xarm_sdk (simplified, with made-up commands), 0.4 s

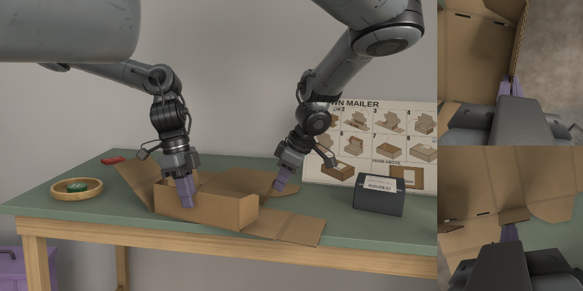R 611 -129 64, 10 38 -92, 99 7 14, 0. L 407 19 56, 3 -26 -96, -100 -9 -1, 7. Base. Camera -244 -423 376, 85 48 -23, 49 -87 2
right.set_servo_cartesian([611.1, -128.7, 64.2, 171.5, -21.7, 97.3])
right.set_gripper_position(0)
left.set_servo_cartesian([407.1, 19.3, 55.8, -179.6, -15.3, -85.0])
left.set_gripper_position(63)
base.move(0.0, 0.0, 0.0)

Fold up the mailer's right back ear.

right.set_servo_cartesian([610.4, -66.2, 45.1, 171.6, -21.8, 97.3])
left.set_servo_cartesian([406.8, 18.3, 53.2, -180.0, -14.8, -85.4])
left.set_gripper_position(2)
